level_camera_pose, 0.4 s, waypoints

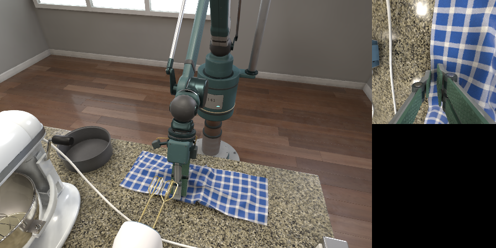R -26 691 471, -7 94 -35, 19 35 92, 14. Camera 723, 0 63 77, 100 0 0
R494673368493594465519535592014

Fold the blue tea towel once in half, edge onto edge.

R500665375492597475542526587029
